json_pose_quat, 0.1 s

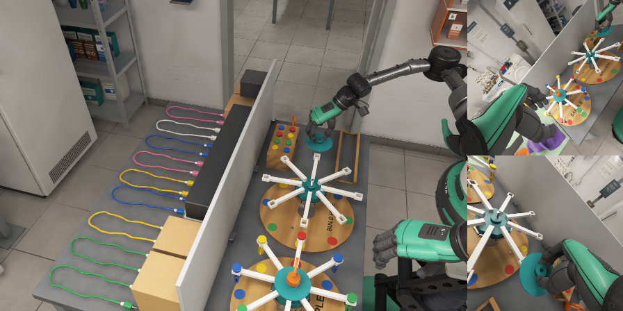R 466 -237 176, 1 -1 -100, 91 42 0, 18, tips 14 26 124, 24 61 126, 6 58 125, -10 43 56, -22 42 51. L 267 355 417, 0 0 -100, -94 35 0, 46, tips 15 -16 125, 21 -77 126, 4 -77 125, -12 -78 122, -28 -80 109. Base. Camera 451 790 1023, 22 -70 -68, -96 -29 -1
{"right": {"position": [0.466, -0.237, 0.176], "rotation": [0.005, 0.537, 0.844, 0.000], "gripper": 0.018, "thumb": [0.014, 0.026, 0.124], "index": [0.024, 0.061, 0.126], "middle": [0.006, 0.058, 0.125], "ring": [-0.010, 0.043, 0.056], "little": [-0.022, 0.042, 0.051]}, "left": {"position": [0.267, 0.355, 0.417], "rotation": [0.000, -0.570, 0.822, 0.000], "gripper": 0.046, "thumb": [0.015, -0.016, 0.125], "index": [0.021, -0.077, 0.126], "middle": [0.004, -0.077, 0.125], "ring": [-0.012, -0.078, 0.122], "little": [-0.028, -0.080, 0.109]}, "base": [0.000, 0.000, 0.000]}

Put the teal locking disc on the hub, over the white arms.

{"right": {"position": [0.462, -0.175, 0.186], "rotation": [0.004, 0.537, 0.844, 0.001], "gripper": 0.003, "thumb": [0.017, 0.048, 0.118], "index": [0.022, 0.049, 0.122], "middle": [0.005, 0.048, 0.120], "ring": [-0.011, 0.043, 0.056], "little": [-0.021, 0.042, 0.051]}, "left": {"rotation": [0.000, -0.570, 0.822, -0.001], "thumb": [0.015, -0.016, 0.124], "middle": [0.004, -0.076, 0.125]}}
